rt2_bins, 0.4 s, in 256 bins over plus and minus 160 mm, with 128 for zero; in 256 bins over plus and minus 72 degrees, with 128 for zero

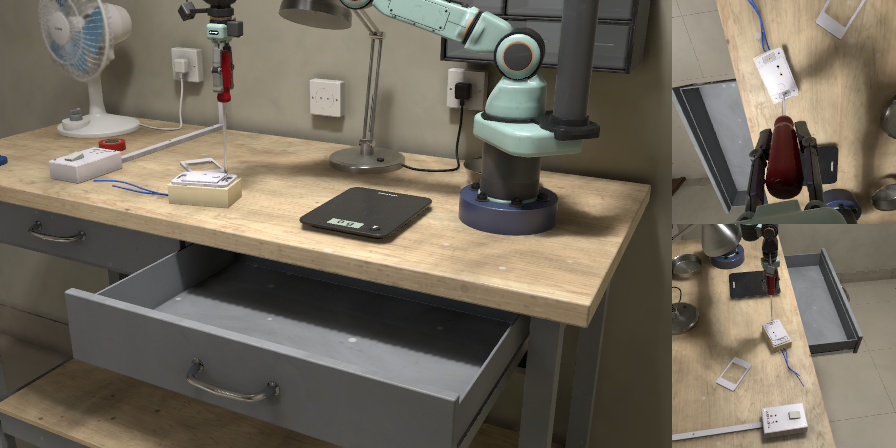R 456 -238 381, 1 -1 -100, -60 -80 0, 27. Camera 658 1141 617, -27 -90 -35, -96 29 0

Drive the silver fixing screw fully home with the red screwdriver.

0 129 128 122 129 129 98 255
